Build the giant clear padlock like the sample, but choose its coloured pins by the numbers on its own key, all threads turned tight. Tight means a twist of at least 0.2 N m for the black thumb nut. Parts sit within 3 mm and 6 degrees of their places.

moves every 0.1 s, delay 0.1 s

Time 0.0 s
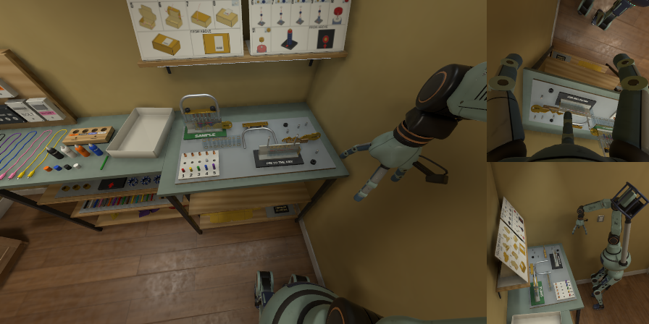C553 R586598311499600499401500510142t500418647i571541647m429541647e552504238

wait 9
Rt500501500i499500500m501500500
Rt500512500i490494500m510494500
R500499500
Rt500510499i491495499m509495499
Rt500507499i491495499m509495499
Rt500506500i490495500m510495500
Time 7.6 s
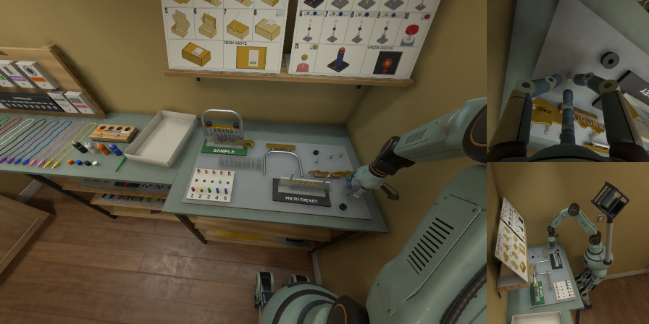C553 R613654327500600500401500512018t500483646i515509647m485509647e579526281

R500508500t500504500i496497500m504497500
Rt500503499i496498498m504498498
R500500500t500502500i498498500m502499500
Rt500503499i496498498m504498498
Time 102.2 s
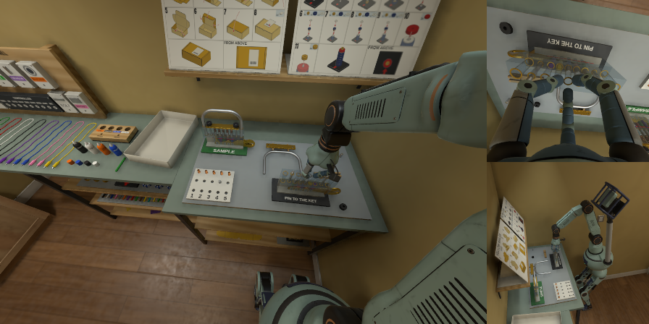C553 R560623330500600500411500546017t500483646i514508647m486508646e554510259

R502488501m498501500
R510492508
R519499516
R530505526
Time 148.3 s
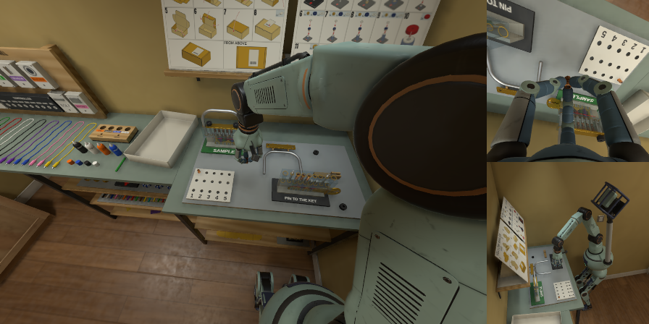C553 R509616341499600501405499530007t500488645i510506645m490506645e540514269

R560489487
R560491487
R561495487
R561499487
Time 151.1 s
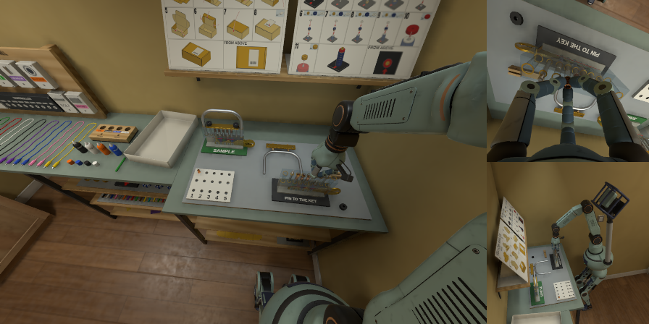C553 R565623329500600500405500530007t500488645i510506645m490506645e555510259

R500500500
hold
Rt500507497i489494494m511495494
Rt500503499i495497498m505498498
Rt500499500i501500500m499500500
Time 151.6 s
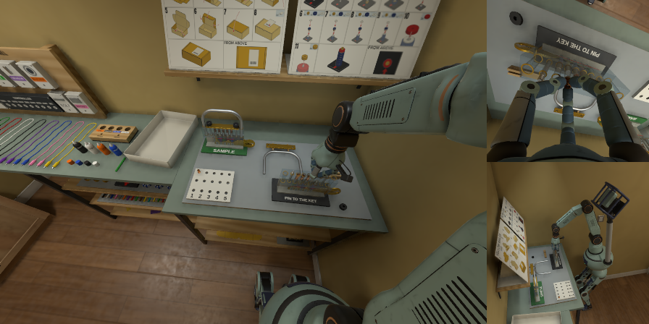C553 R565623329500600500405500530007t500488645i510506645m490506645e555510259

Rt500497500i502501500m497501500
hold
hold
Rt500498500i503502500m498502500
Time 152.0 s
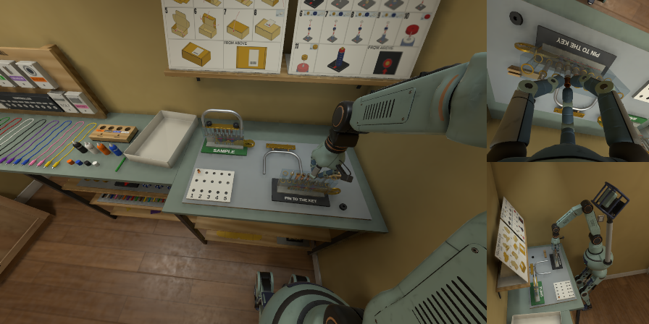C553 R565623329500600500405500530013t500485646i512506646m487507645e555510259

R500495500t500497500i504502500m497502500
R499488500t500497501i504502501m497502501
R490486501
R478489504i501501501
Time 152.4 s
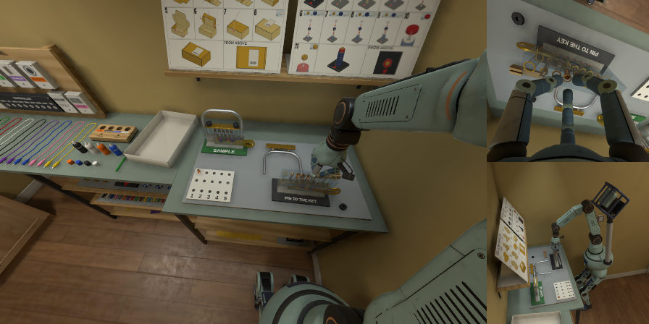C553 R564620329500600500405500530019t500482646i515508646m485509646e555509257

R463492507t500499500i501501500
R450493509
R442496511
R438499512
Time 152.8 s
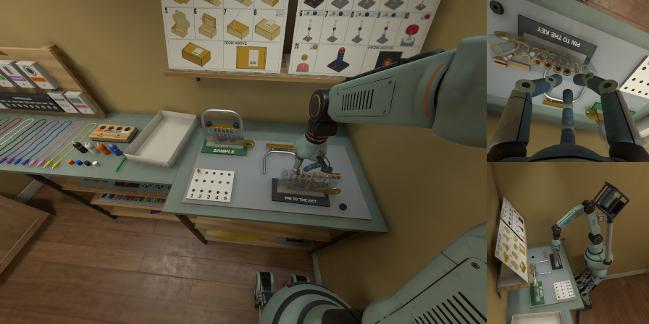C553 R546617332501600500405501530021t500481646i516509646m484509646e552509257

R438502513
R438505513
R437508513500500502500
R438509514
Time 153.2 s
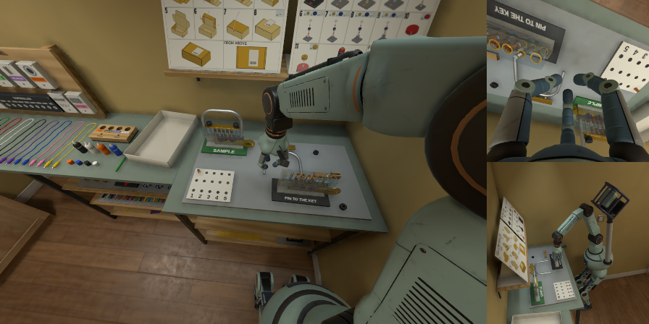C553 R516618338501600500405501530022t500481646i517509646m484509646e542513267

R438512514
R440514514
R439516514
R439518514
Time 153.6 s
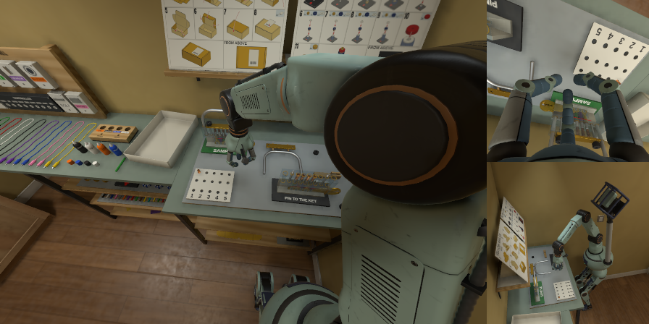C553 R489624344501600500405501530022t500481646i517509646m484509646e529522278

R442520514
R444522514
R445526514
R445529514
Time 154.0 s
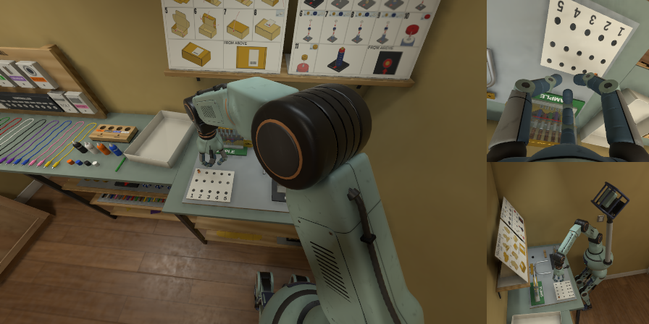C553 R464633350501600500405501530022t500481646i517509646m484509646e513537287

R453531513
R464531510
R479526506
R491521503
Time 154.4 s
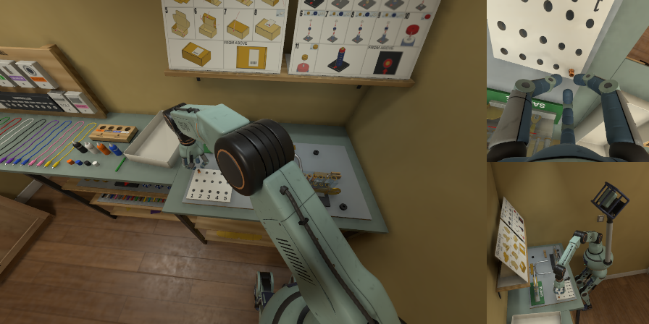C553 R448645354501600500405501530022t500481646i517509646m484509646e503551292

R499512502
R501505501
hold
hold
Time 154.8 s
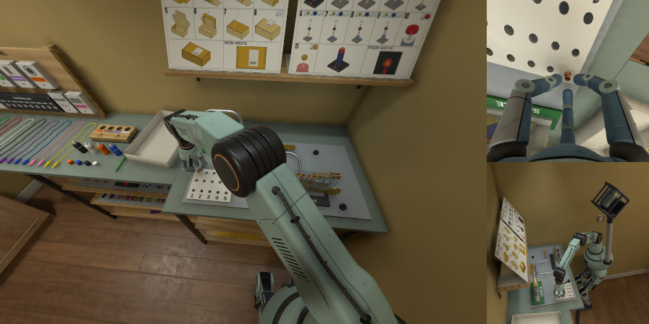C553 R447649355500600500405500530022t500481646i517509646m484509646e501555294

hold
R500506500
R500513500t500505500i496498500m504498500
R500515500
R500514501t500505500i496498500m504498500
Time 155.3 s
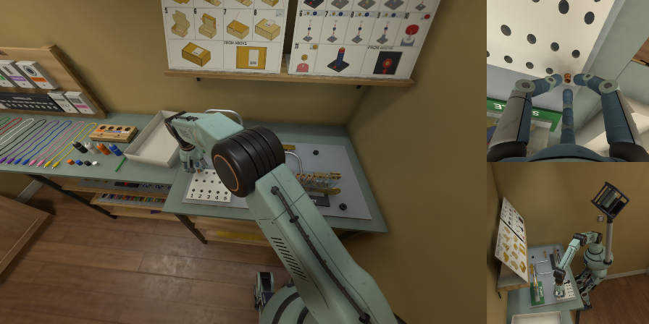C553 R447652355500600500405500530020t500482646i516509646m485509646e501557294

R500509500t500504500i496498500m503498500
Rt500502499i497498499m503498499
Rt500506497i492495496m508495496
Rt500510495i487493492m513493492
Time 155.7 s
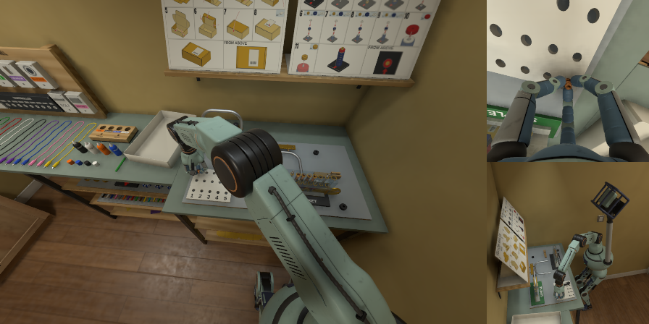C553 R447656355500600500405500530010t500487646i512507647m489506647e500558295

Rt500511495i486492492m514492492
hold
R500498500
R500491500m513493492
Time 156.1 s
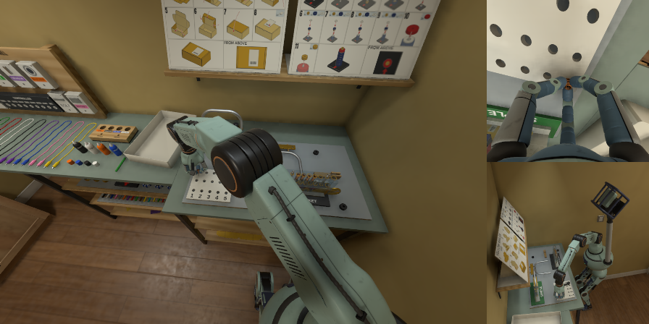C553 R447656355500600500405500530007t500489646i510506646m490505646e500558295

R501482500
R508476499500501500500
R517473498500503500500
R530471497500505500500
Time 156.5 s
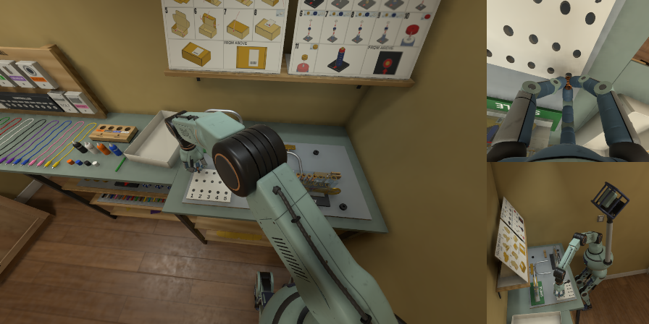C553 R449649354500600500405500531007t500489646i510506646m490505646e502554293

R543469495499506500500
R551470493499507500500
R554472492500508499500
R556475492500510499500
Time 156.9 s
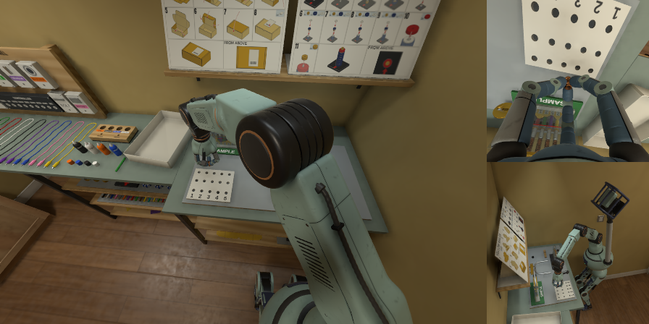C553 R466636352499600500408499539007t500489646i510506646m490505646e514538289

R557478491499510499500
R558479490499511500500
R558480490499511500500
R559482489499511499500
